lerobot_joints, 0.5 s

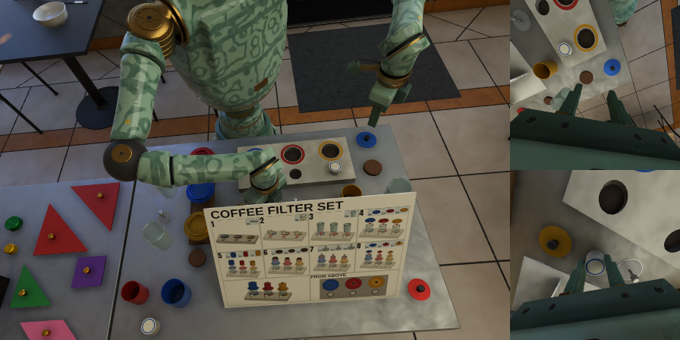R joints 72 53 -87 106 100 -94 81, 436 -265 32, 0 0 -100, -1 100 0, 34. L joints 95 16 -87 78 127 -114 111, 522 60 197, -1 0 -100, -19 98 0, 47. Torso joints 369. Base. Camera 730 -496 838, -43 30 -85, 69 72 -9
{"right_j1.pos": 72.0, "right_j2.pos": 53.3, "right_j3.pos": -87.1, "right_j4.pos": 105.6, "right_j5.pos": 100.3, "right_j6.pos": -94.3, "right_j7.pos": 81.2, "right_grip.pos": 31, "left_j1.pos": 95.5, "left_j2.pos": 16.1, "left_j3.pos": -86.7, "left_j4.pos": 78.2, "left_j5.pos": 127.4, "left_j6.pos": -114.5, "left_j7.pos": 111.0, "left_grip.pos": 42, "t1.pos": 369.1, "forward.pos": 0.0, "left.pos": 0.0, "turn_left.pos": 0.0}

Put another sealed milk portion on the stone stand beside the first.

{"right_j1.pos": 80.1, "right_j2.pos": 48.4, "right_j3.pos": -88.0, "right_j4.pos": 110.7, "right_j5.pos": 108.9, "right_j6.pos": -102.4, "right_j7.pos": 93.8, "right_grip.pos": 25, "left_j1.pos": 95.5, "left_j2.pos": 16.1, "left_j3.pos": -86.8, "left_j4.pos": 78.2, "left_j5.pos": 127.4, "left_j6.pos": -114.5, "left_j7.pos": 111.0, "left_grip.pos": 42, "t1.pos": 369.1, "forward.pos": 0.0, "left.pos": -0.3, "turn_left.pos": 0.0}
